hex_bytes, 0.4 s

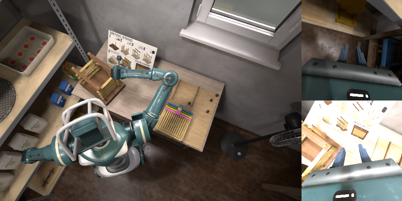R -168 1030 606, 11 82 56, 96 -24 17, 41. L -622 1534 187, -29 77 57, 47 -40 79, 22. Base. Camera 1850, 0 93 36, 100 0 0

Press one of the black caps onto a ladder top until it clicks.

6A1C6F95562D84CA0CA0D800800800800800800CB9800800800
